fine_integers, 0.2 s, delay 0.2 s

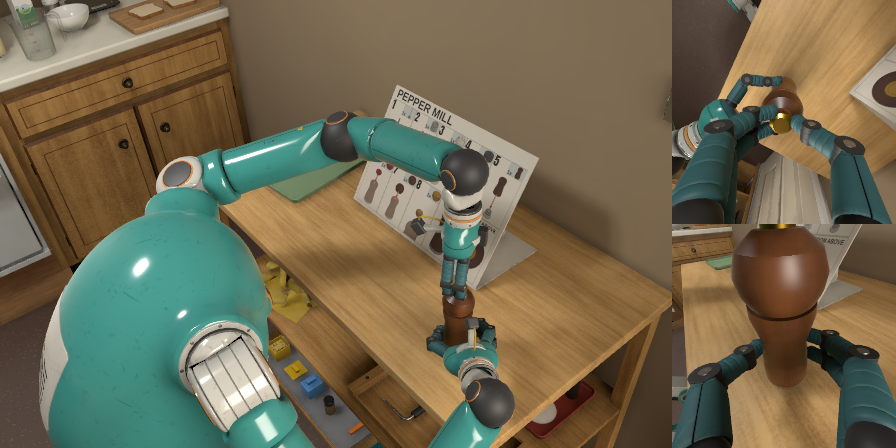R 486 -147 58, 26 89 -37, 96 -27 0, 41, tips 0 -29 145, 12 28 146, -12 31 146. L 489 -139 169, -1 -2 -100, 67 74 -2, 14, tips 0 15 145, 12 -14 145, -12 -18 146. Base. Camera 92 -820 960, 21 74 -64, 94 -33 -8
48617,-14656,5805,-17203,-13030,-11708,4110,0,-2890,14482,1152,2764,14600,-1151,3097,14607,48878,-13878,16861,-11257,-29322,334,1377,0,1510,14460,1151,-1394,14515,-1152,-1761,14642,0,0,0

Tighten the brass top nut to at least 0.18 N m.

48601,-14669,5101,-17285,-13031,-11560,2657,0,569,13002,1151,191,13711,-1152,-87,13517,49015,-13976,16947,-22959,-21593,334,55,0,-1667,12522,1152,850,13423,-1151,1071,13309,1,-1,0
